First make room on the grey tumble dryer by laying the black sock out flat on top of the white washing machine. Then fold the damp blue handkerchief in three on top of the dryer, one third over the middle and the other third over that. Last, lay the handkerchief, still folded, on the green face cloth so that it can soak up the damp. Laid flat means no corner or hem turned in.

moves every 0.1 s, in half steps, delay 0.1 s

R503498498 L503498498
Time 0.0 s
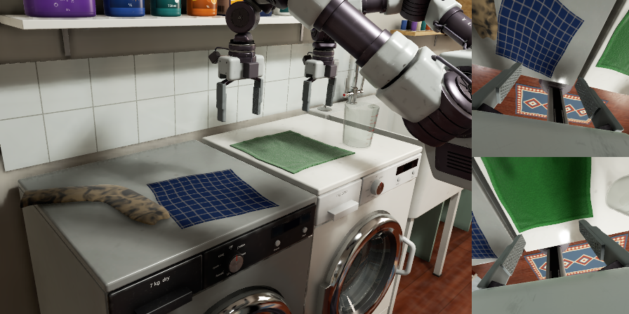C521 R567581568500600500576500566104e625497550 L505571501500600500576500565104e520489441

L499500496500504500500
L494504492500508500500
L482512486500516500500
L470518478500526500496
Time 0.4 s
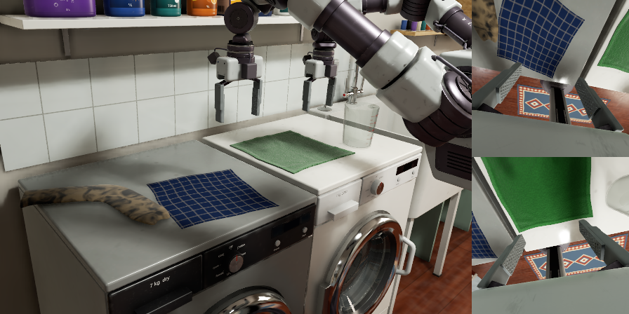C521 R567580568500600500576500566104e625497550 L503572500500600500578500562104e520489441

R502500499 L462524474500532500500
L458526472501536502500
L457526470501536502500
L457526470500536500497
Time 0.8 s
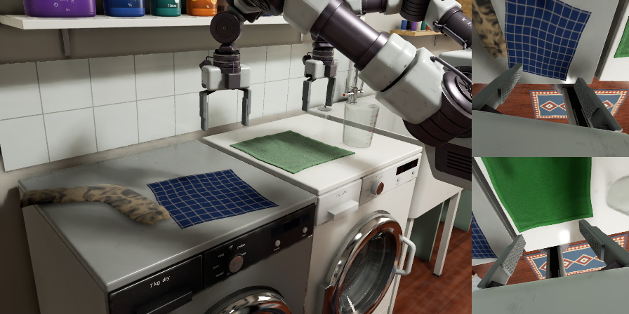C521 R567581568500600500576500566104e625497550 L495577495500600500591500541100e517491438

L458526472500536500500
L458526472500536500500e482528496
L460526471500538503500e479532496
L458526469500538503496
